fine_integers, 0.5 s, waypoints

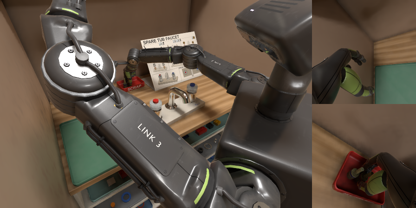R 709 -337 29, -1 0 -100, 84 -54 0, 16, tips 15 30 124, 23 61 126, 6 62 125, -10 43 56, -22 42 51. L 585 45 358, -1 1 -100, -100 -1 1, 68, tips 15 -5 125, 24 -89 125, 6 -89 125, -10 -40 66, -22 -39 59. Base. Camera 92 360 505, 43 -70 -57, -86 -51 -1
70916,-33690,2916,-27536,-15101,132,1613,1460,3049,12391,2349,6138,12569,645,6185,12513,-976,4338,5562,-2217,4187,5063,58496,4517,35848,22242,-22114,-247,6825,1459,-537,12453,2377,-8862,12535,638,-8860,12516,-1008,-4046,6574,-2163,-3924,5908,0,0,0

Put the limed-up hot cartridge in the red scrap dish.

70863,-33629,2448,-27545,-15101,120,119,1444,3331,12289,2344,5914,12463,644,5968,12403,-984,4360,5550,-2186,4188,5061,58473,4527,35866,22241,-22116,-247,6835,1469,-506,12452,2328,-8913,12527,634,-8898,12504,-1015,-4038,6539,-2138,-3935,5911,5,7,2
